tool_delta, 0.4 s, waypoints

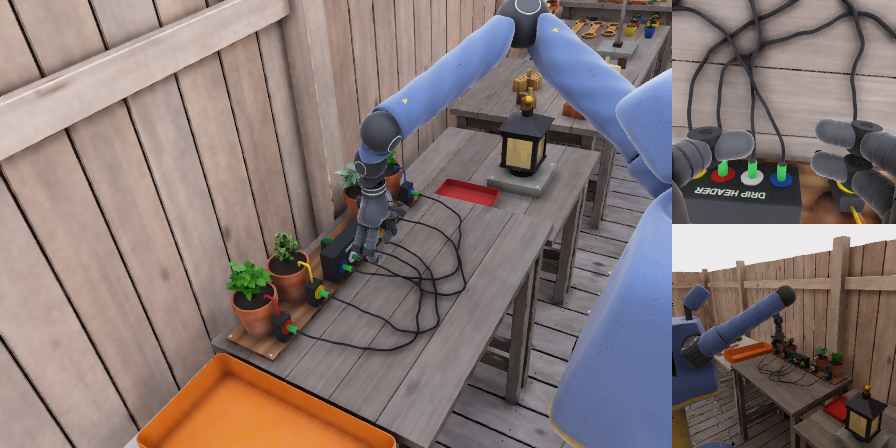R 8 907 1135, 1 100 2, -54 3 -84, 48, tips 0 -36 158, 15 35 160, -15 35 160. Base. Camera 1913, -7 58 81, 99 12 0

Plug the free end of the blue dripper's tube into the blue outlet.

R510501494496501501499t500500500i500500500m500500500 B500500500
